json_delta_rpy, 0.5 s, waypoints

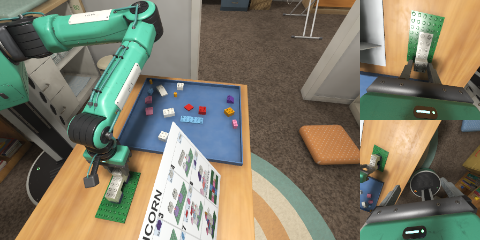R 499 11 1101, 0 0 -100, 0 -100 0, 110. L 545 324 862, -1 1 -100, -63 -77 0, 40. Base. Camera 865 385 1398, -57 29 -77, 49 87 -3

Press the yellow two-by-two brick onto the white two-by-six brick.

{"right": {"position": {"x": -0.9, "y": -0.6, "z": 0.6}, "rotation": {"roll": 0.1, "pitch": -0.1, "yaw": 0.0}}, "left": {"position": {"x": -3.9, "y": 9.1, "z": 36.8}, "rotation": {"roll": 0.1, "pitch": -0.2, "yaw": 1.0}, "grip": 0.41}}
